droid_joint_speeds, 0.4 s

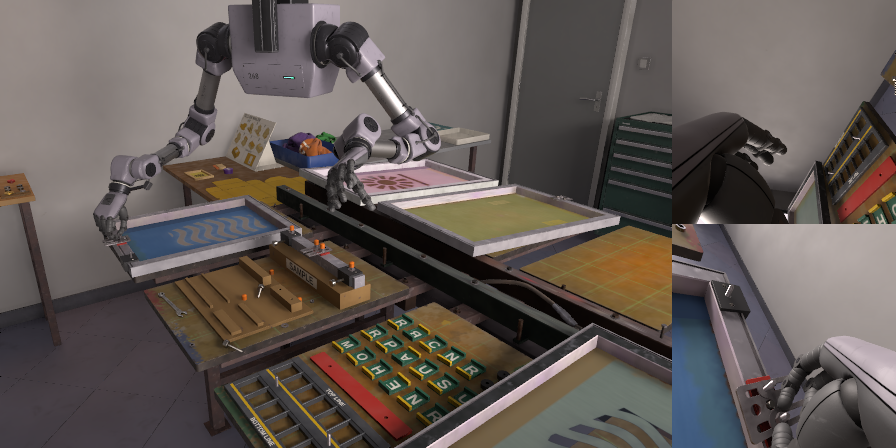R joints -19 29 103 28 -46 -3, 377 -405 38, -1 -2 -100, 99 14 -1, 4, tips 16 33 109, 22 60 110, 5 44 72, -11 40 64, -27 37 59. L joints -24 35 132 -10 -51 4, 427 413 282, 42 53 -74, -90 36 -26, 96, tips 15 12 123, 26 -105 124, 5 -106 125, -16 -106 122, -40 -102 103. Torso joints 707. Base. Camera 1434 855 668, -84 -40 -36, -43 90 0

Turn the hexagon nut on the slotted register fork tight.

[0.07, 0.15, -0.05, 0.55, -0.10, -0.67, 0.96, 0.000, 0.000, 0.000, 0.000, 0.000, 0.000, 0.000, 0.000, 0.000, 0.000, 0.000, 0.000, 0.000, 0.000, 0.000, 0.00, -0.01, 0.00, 0.00, 0.00, -0.01, 0.00, 0.000, 0.000, 0.000, 0.000, 0.000, 0.000, 0.000, 0.000, 0.000, 0.000, 0.000, 0.000, 0.000, 0.000, 0.000, 0.000, 0.000, 0.000, 0.000]
